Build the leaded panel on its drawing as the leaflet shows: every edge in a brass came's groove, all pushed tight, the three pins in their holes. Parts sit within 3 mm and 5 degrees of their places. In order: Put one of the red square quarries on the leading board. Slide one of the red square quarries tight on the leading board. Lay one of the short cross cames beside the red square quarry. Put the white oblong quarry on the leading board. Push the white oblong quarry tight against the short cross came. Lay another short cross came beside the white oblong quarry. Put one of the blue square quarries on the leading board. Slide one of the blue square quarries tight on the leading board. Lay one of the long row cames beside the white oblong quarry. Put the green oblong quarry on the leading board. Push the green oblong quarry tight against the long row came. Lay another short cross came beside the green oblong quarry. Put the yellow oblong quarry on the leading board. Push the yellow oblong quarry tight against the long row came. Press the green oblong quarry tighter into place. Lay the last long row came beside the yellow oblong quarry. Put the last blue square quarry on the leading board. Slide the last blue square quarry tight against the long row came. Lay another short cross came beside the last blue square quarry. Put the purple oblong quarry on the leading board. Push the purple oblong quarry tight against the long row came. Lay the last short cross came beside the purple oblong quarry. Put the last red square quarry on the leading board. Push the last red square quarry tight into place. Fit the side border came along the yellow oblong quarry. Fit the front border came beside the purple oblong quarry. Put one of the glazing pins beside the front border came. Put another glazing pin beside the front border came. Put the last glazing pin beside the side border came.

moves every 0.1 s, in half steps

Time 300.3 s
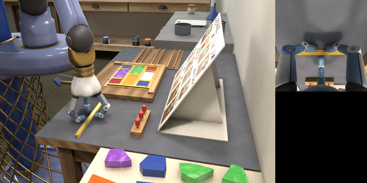C526 R459605426500600500569500572030t500476632i520512632m480512632e428477463

hold
Ri496497500m504497500
Rt500503500i496498500m504498500
Rt500503500i496498500m504498500
Rt500503500i496498500m505498500
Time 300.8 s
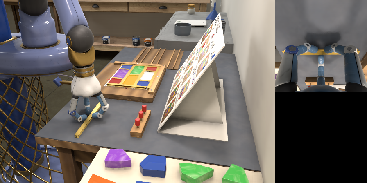C526 R459605426500600500569500572017t500483632i514508633m485508633e428477463

Rt500504500i496498500m501500500
Rt500504500i495498500
Rt500504500i495498500m500500499
Rt500504500i495498499
Rt500504500i495498499
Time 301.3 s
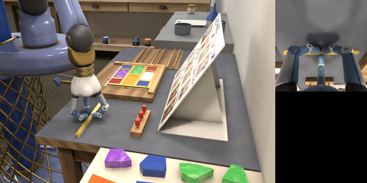C526 R459605426500600500569500572011t500488632i510505633m485509633e428477463

Rt500504500i495498499
Rt500505500i495498500
Rt500505500m501499499
Rt500505500i496499500
Rt500501498i497499497m504498498
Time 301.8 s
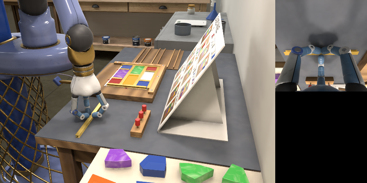C526 R459605426500600500569500572006t500492634i507504634m484509633e428477463

hold
hold
Ri497499498
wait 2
R500494500
R500482500
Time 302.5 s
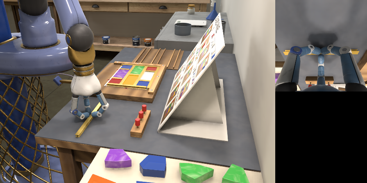C526 R459604426500600500569500572005t500491632i507503632m486508632e428477463

R500460500
R500442506
R504440533
R507448564
R512470592
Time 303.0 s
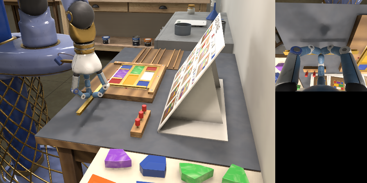C526 R460590436501600500569500572005t500491632i507503632m486508632e424466473

R514490609
R515498616
R516500618501502502500
R515500616
R513500617
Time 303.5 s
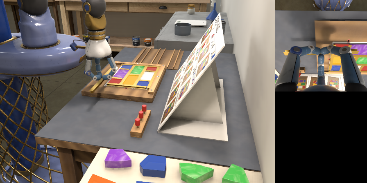C526 R465590468500600499570500571005t500491632i507503632m486508632e428458489

R513500617
R515500616
R514500612502502499500
R513502605
R510512570
